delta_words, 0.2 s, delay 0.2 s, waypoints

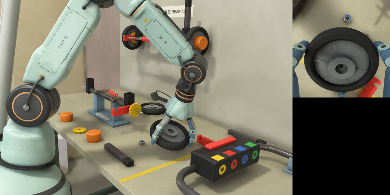R 89 349 854, -22 93 29, 74 -4 67, 132, tips 0 -75 148, 64 38 147, -63 38 147. Base. Camera 422, 1 25 97, 100 -2 0

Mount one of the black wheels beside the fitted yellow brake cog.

R left 28 up 14 away 33 tipaway 12 cw 11 tipleft 18 close 14t500530503i458475500m541475500 B500500500
